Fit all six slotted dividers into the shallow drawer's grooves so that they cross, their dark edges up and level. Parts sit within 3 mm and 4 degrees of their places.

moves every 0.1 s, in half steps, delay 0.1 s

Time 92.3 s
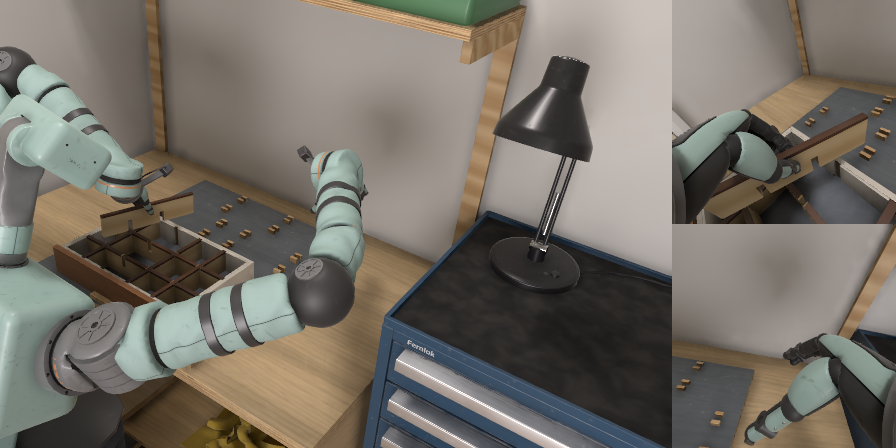C532 R510655518465583543577500564081t513489603i518588605m503590606e503628410 L413674530532589533567504426003t512468605i518453605m503452606e356604527

L493506468502468501500
L493508471502474501500
L492514472499482502500
L492518478
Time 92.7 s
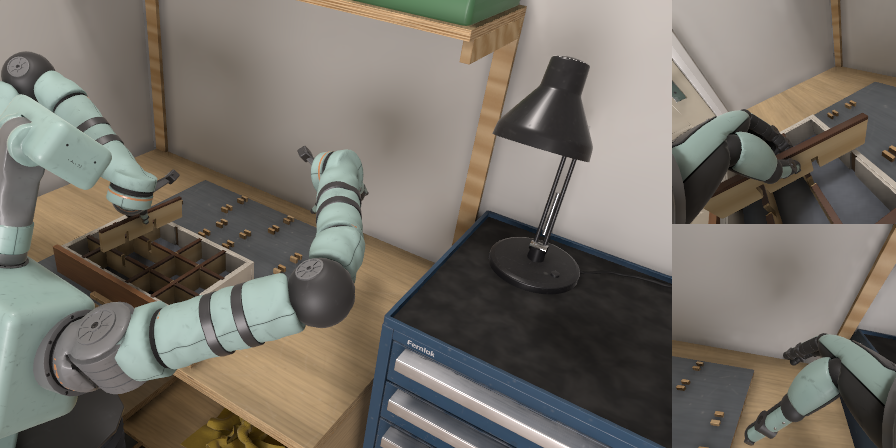C532 R511655518465583543577500564081t513489603i518588605m503590606e503628410 L412676523523589540582505442003t512468605i518453605m503452606e366604524

L495512488498498499500
L497502495
hold
hold
hold
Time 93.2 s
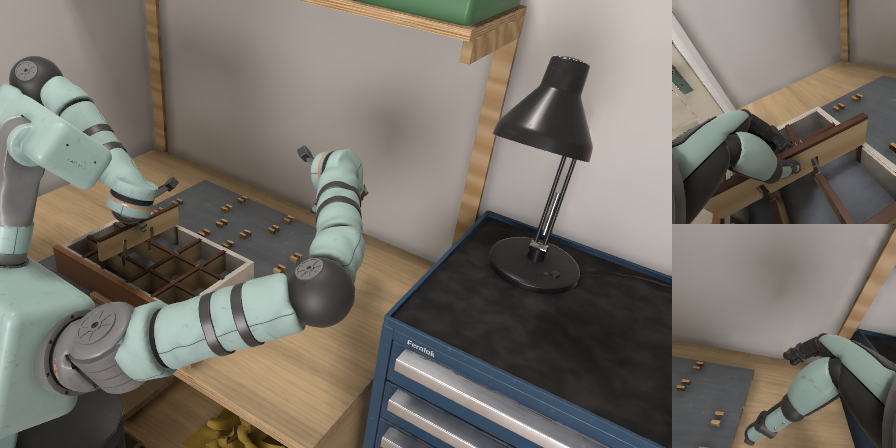C532 R510655518465583543577500564081t513489603i518588605m503590606e503628410 L411678520522589539583504444003t512468605i518453605m503452606e369606524

L497496500
hold
L494494500
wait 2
L498498499
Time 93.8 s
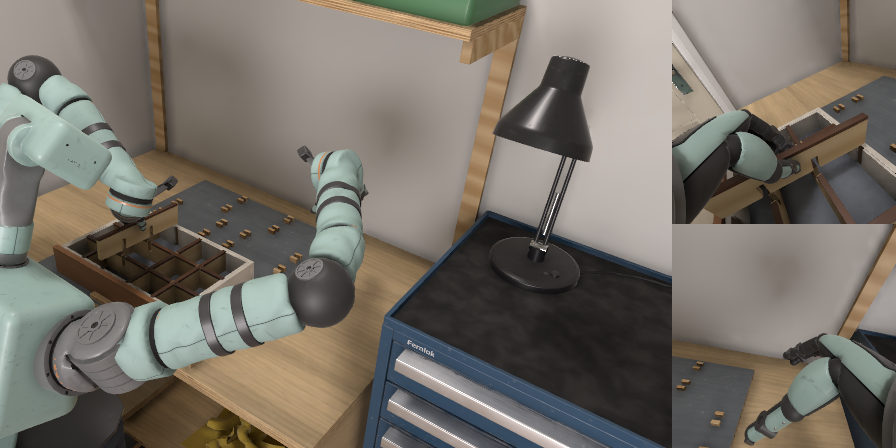C532 R510655518465583543577500564081t513489603i518588605m503590606e503628410 L411678521522589539583504444003t512468605i518453605m503452606e368606524

hold
L497500500499498502500
L497504500496496502500
L497506500
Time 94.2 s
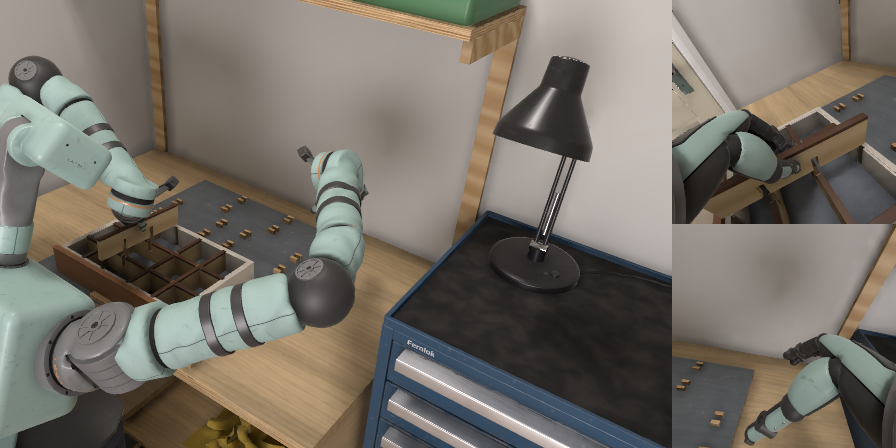C532 R510655518465583543577500564081t513489603i518588605m503590606e503628410 L411678521521590539583504445003t512468605i518453605m503452606e368606524

L497506500
L497508500
L498510499
L498510499
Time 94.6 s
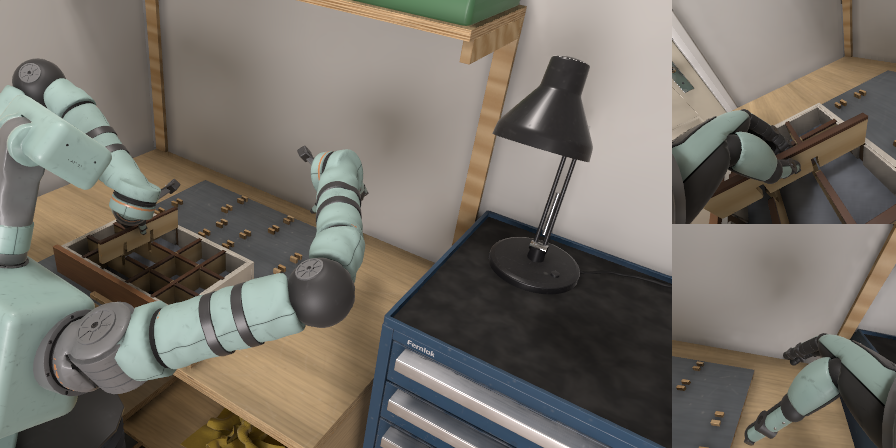C532 R510655518465583543577500564081t513489603i518588605m503590606e503628410 L411681521520590538584504446003t512468605i518453605m503452606e369607525

L497508500
L497506500501500498500
L496506499503500497500
L497506497
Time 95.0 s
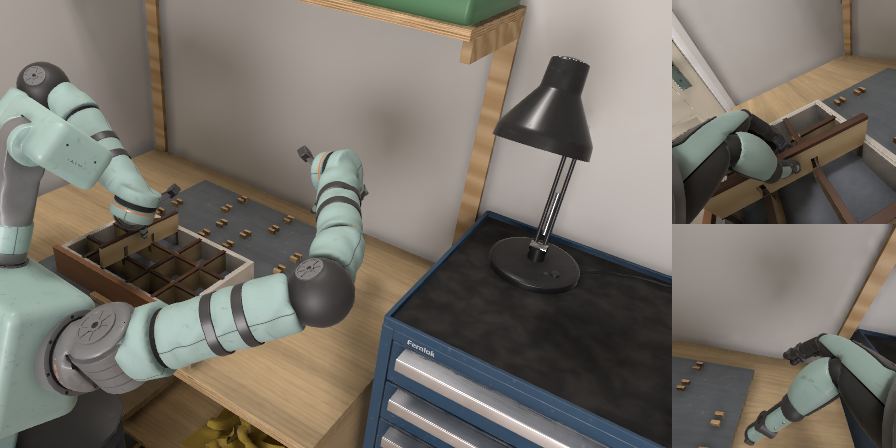C532 R510655518465583543577500564081t513489603i518588605m503590606e503628410 L411683521521590539584504446003t512468605i518453605m503452606e370609526

L497506497503500500500
hold
hold
L497498500
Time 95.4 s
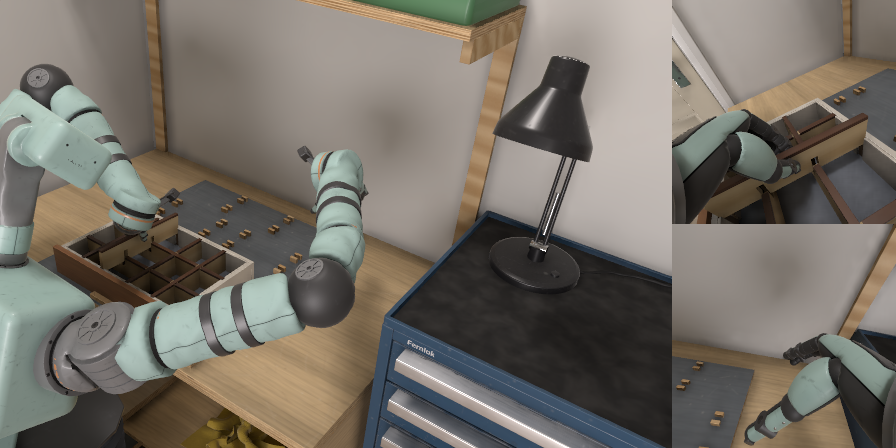C532 R511655518465583543577500564081t513489603i518588605m503590606e503628410 L411684521521589540584504446003t512468605i518453605m503452606e372610526

Lt500486495m501506497
hold
L497500497501500498500t501481492i499512495m501508496
L497506497503500497500t502480491
L496512499504500495500i499513495
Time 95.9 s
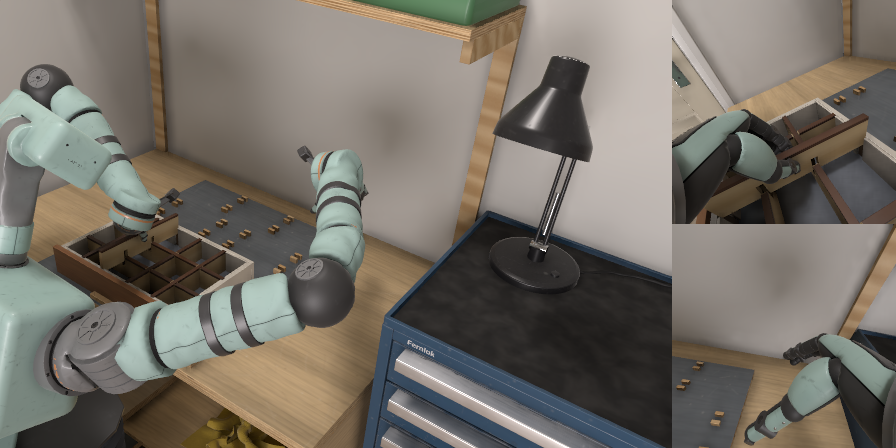C532 R510655518465583543577500564081t513489603i518588605m503590606e503628410 L411685521522589540584504446003t512468605i518453605m504452605e372610526

L496514499
L497514497
L498514499
L497514500
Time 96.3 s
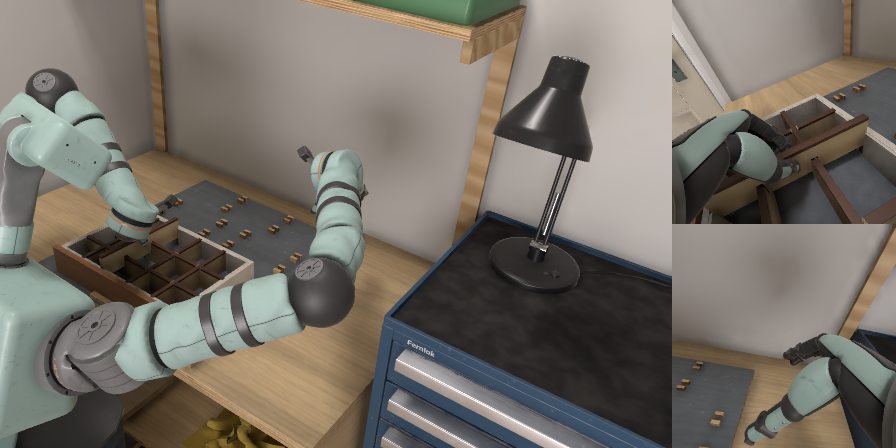C532 R510655518465583543577500564081t513489603i518588605m503590606e503628410 L411688521523588542584504446002t512468604i519453605m504452605e374612526

L497516500
L498518499
L498516499
L497512500
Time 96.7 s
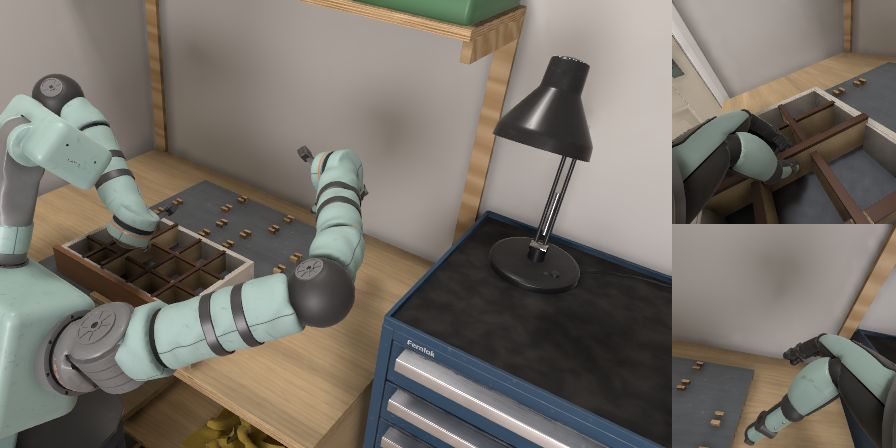C532 R510655518465583543577500564081t513489603i518588605m503590606e503628410 L411692521523588542584504446002t513468604i519453605m504452605e376615527

L497506500
L497502500t501490496i499507497m500504498
Lt499500500i500501500m500501500
Lt500501500i500499500m500499500
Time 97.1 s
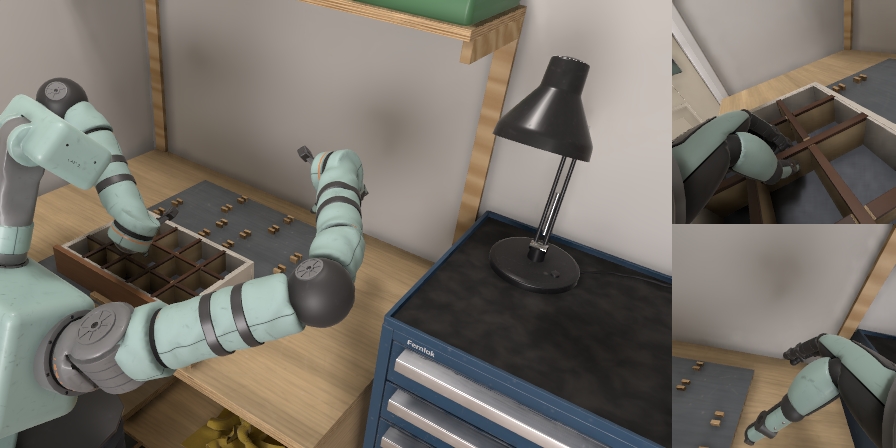C532 R510655518465583543577500564081t513489603i518588605m503590606e503628410 L411694521523588542584504446003t513469604i519453605m504452605e377617528

L498500499t500501500i500498500m500498500
Lt500501500i500498500m500497500
Lt500502500i500497500m500497500
Lt500508500i500492500m500493500
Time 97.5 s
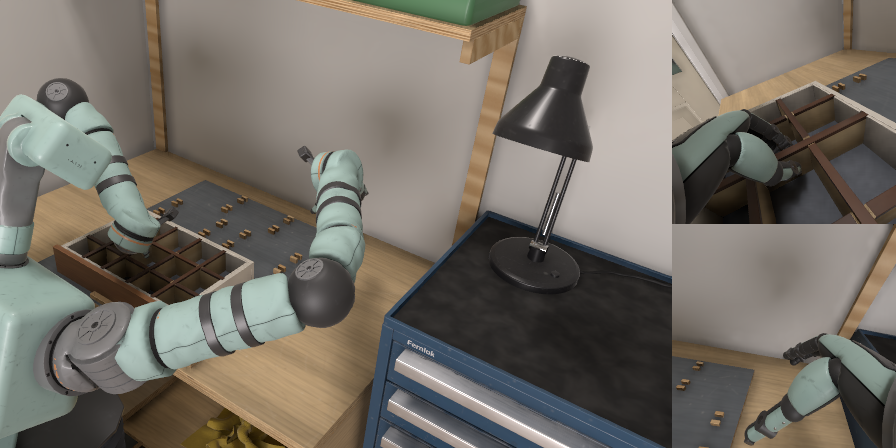C532 R511655518465583543577500564081t513489603i518588605m503590606e503628410 L411695521523588542584504446007t513470605i519450606m504450606e377617528

Lt500507500i499493500
hold
Li499499500
hold
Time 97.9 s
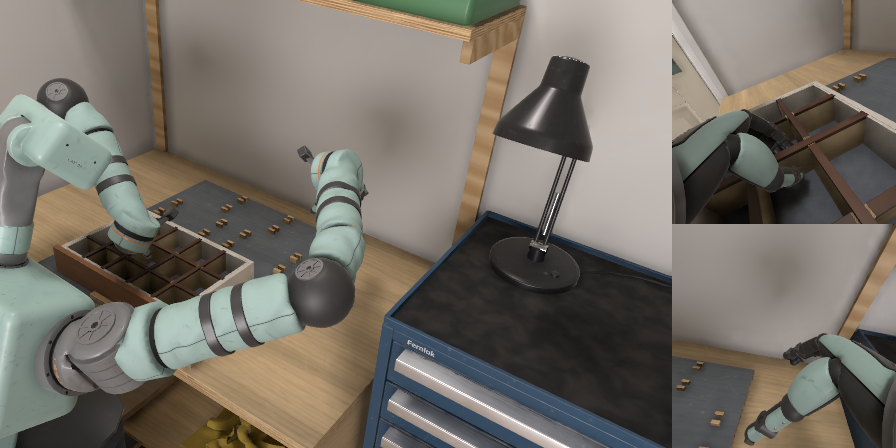C532 R510655518465583543577500564081t513489603i518588605m503590606e503628410 L411695521523588542584504446021t512477605i518443606m504443606e377617528

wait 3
L497476500
L496452502
L495432512500506500500
L495424525501514498500
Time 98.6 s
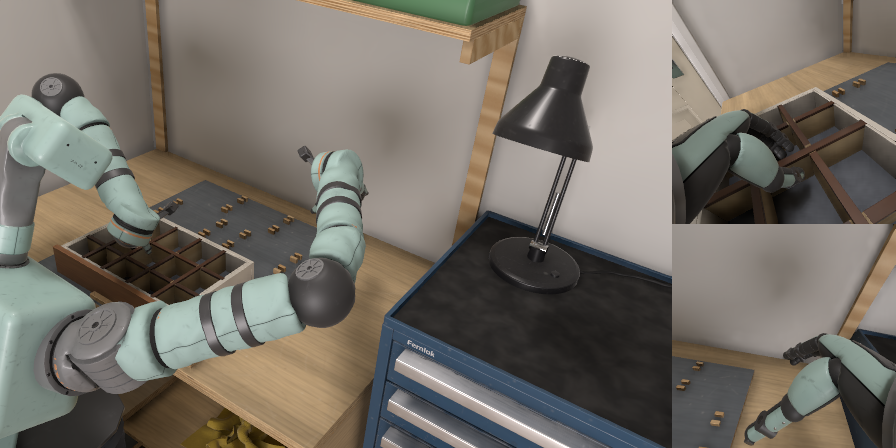C532 R511655518465583543577500564081t513489603i518588605m503590606e503628410 L411690521523588542584504446022t512478605i518443606m504443606e374613527

L493432546501524498500
L490446565501532498500t500502500i500498500m500498500
L490458578503536497500t500508500i500493500m500493500
L492466582503536497500t500513500i500487500m500487500
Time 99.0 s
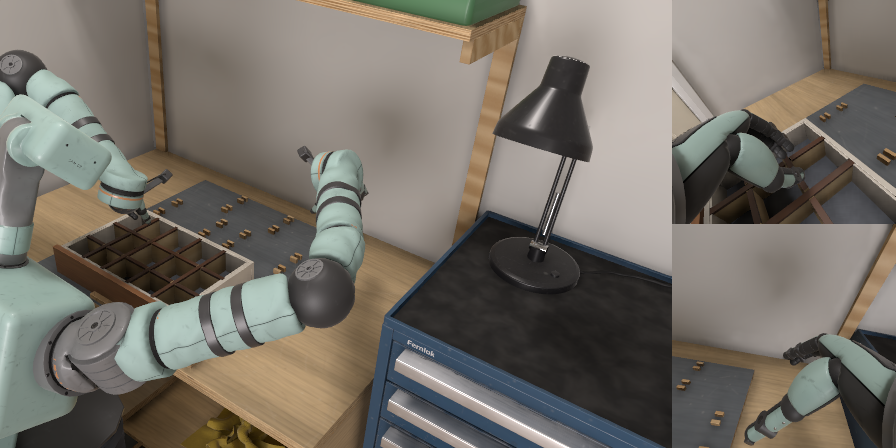C532 R510655518465583543577500564081t513489603i518588605m503590606e503628410 L410676530531588537574503432022t512478605i518443606m504443606e358604527

L490468583501534496500t500517500i500484500m500484500
L490468583501536496500t500518500i500482500m500483500
L490468583503536497500t500518499i500482499m500483499
L490468583503534497500t500516498i500486498m500485499
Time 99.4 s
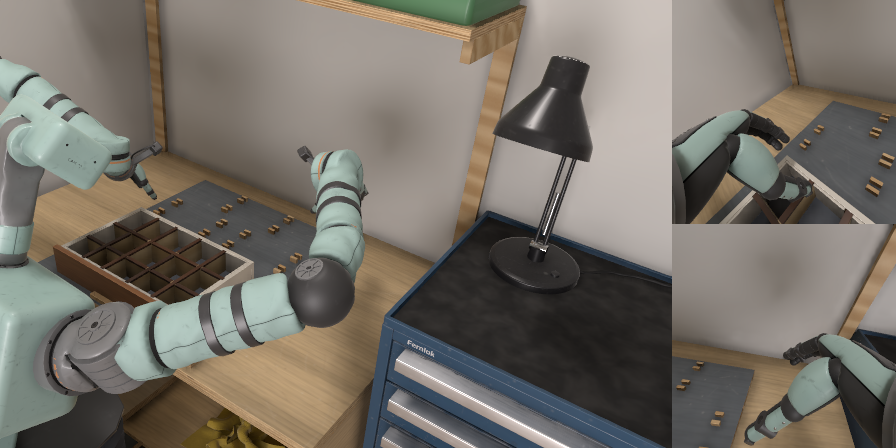C532 R510655518465583543577500564081t513489603i518588605m503590606e503628410 L409669548542587527553501415057t512495605i518425606m504426606e336606532

L491470579503532497500i500492498
L492472572503528497500m500495500
L494478560500520497500
L496482546500510497500
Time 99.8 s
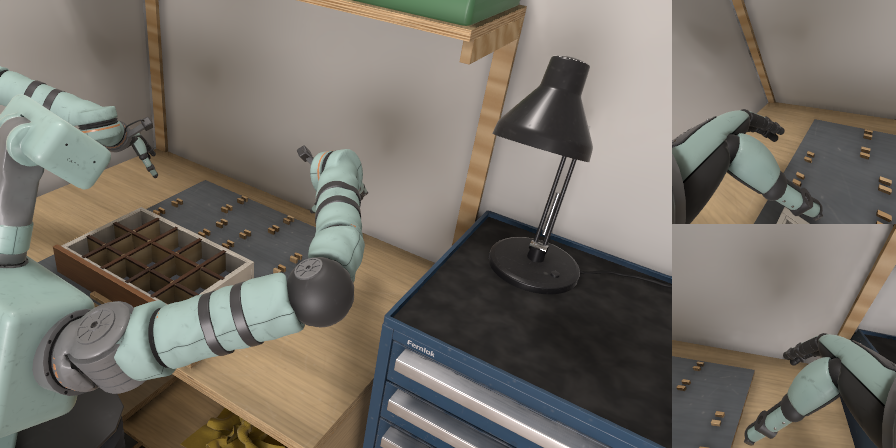C532 R510655518465583543577500564081t513489603i518588605m503590606e503628410 L408664563548586518533501406081t512510603i518412604m504411605e320614535

L498488524501504498500
hold
L498496499
hold
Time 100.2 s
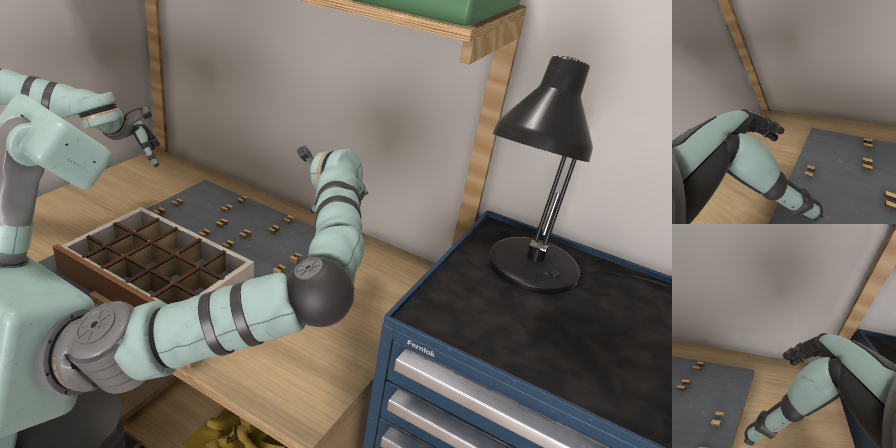C532 R510655518465583543577500564081t513489603i518588605m503590606e503628410 L408661571550586514526501403081t512511603i518411604m504410605e318616536

hold
hold
hold
hold
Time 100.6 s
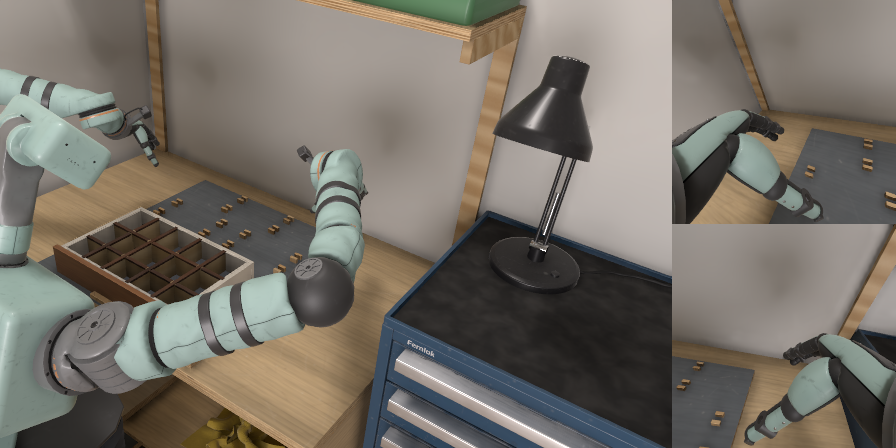C532 R510655518465583543577500564081t513489603i518588605m503590606e503628410 L408661572550585514526501403081t512511603i518411604m504410605e317616536

hold
hold
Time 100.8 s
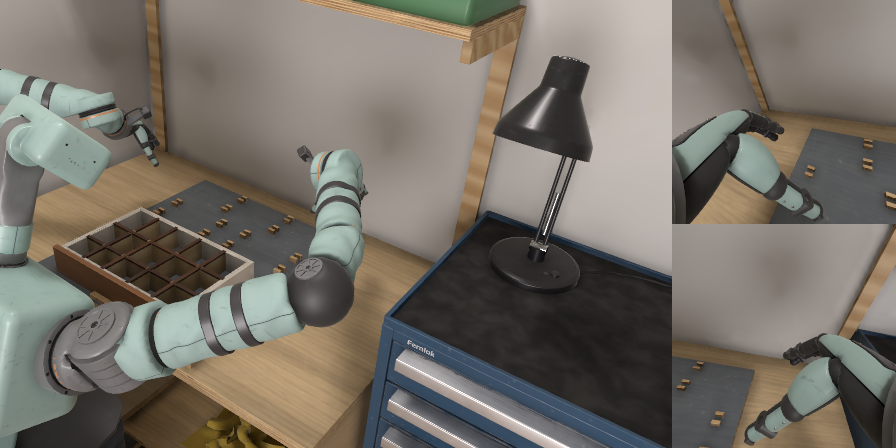C532 R510655518465583543577500564081t513489603i518588605m503590606e503628410 L408661572550585514526501403081t512511603i518411604m504410605e317616536

hold
hold
hold
hold
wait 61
done
